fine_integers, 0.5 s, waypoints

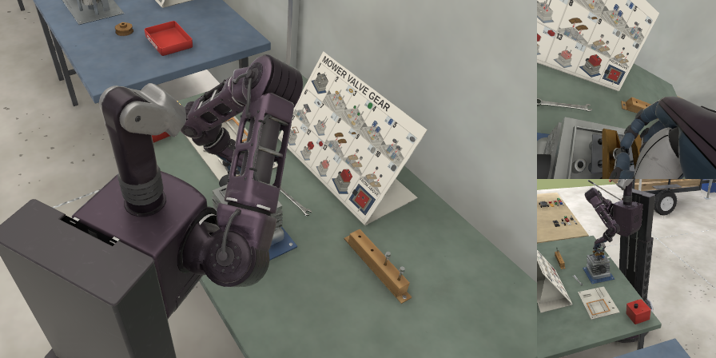R 395 25 191, 0 -1 -100, 46 -89 1, 1, tips 15 28 90, 17 46 92, 6 38 53, -8 35 47, -18 35 42. Base. Camera -376 -467 1080, 62 34 -70, 49 -87 1
39489,2537,19052,30428,7425,-32,113,1493,2819,8968,1711,4631,9205,581,3754,5276,-847,3511,4730,-1827,3514,4240,0,0,0

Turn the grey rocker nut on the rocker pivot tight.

39390,2738,19113,31300,140,103,568,1525,2408,9042,1740,4994,9206,580,3705,5344,-857,3527,4724,-1797,3516,4224,-1,6,2
